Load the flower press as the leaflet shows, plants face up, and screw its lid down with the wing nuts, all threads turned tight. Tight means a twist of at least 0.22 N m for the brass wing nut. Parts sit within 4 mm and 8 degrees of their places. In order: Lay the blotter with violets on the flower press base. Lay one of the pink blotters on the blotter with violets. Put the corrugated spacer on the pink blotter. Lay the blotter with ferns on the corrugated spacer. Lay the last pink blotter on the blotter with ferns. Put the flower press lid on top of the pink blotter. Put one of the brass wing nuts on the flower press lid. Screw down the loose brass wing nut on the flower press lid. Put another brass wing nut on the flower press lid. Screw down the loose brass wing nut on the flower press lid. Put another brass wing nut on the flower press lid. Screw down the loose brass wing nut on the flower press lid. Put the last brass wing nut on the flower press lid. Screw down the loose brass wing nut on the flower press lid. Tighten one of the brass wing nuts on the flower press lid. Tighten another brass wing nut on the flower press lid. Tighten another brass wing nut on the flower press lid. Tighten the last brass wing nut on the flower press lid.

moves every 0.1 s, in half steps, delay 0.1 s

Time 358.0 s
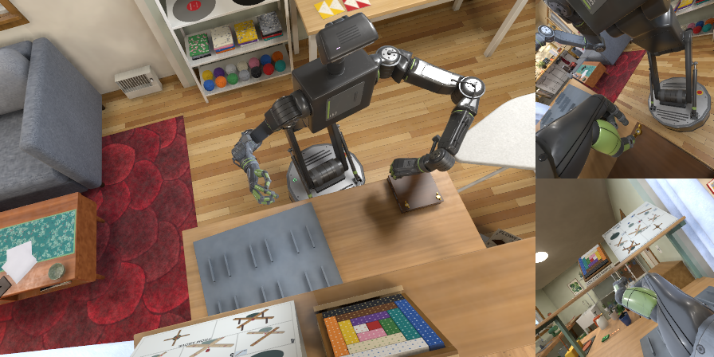C565 R473750353589508455460467414000t538564587i517558627m505548592r489546594l472548591e436815442 L593814391500600500595500469010t515471625i515435626m506456574r490460566l479460559e651759445

Rt486482494i500492498l505490473
Rt495495498i500495498m500498493r501499493l503500492
R502498501t497497498i500497499m500500495r500500496l501500496 Lt500502500i500499500
R516504493500496504500t497498499 L499504502
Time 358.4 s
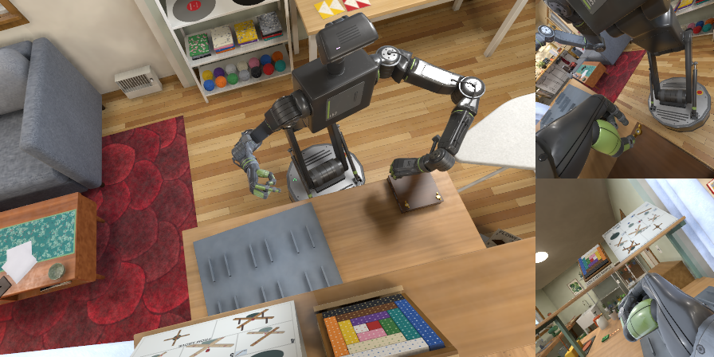C565 R473750353589508455460467414000t524546582i517548624m506543576r490540569l477538563e436815442 L593814391500600500595500469010t515471625i515435626m506456574r490460566l479460559e651759445

R533512482498490508500m500500499 L498508503500498500500
R550522473496484514500 L498510503
R563528467494480518500i500499500 L498510503500498500500
R576532463494478519500 L498512503500498500500
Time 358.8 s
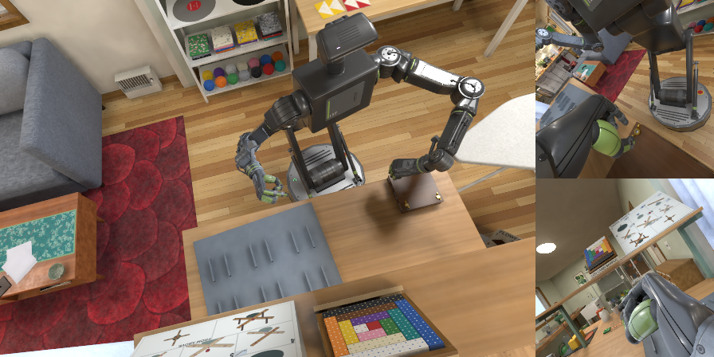C565 R481754349592514463470463412000t521544581i517548624m506544574r490540567l478538560e435814438 L592816391500600500595500470013t515473625i515434626m506456574r490460566l479460559e651759445

R584536465494476519500i500500501 L498512503500498500500
R589540470493474521500 L498510503
R590540476490474522500 L498510503498498499500
R587538481488474521500 L498518503
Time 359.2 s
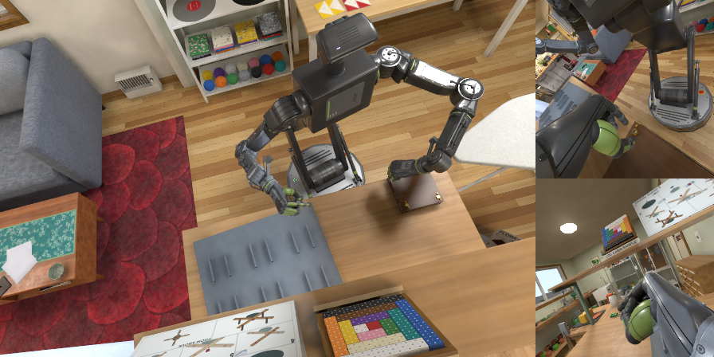C565 R500763342594526480493456411000t521544580i517547624m506544574r490540567l478538560e432812427 L592819391500600500596500471013t515473625i515434626m506456574r490460566l479460559e651761445

R584536486488474521500 L501526503
R581534491488474521500 L501526503
R584534495486472520500 L501520503500504500500t500496500i500503500
R583534499485472519500 L501510503500538500500t500494499i500507499m500500499r500500499
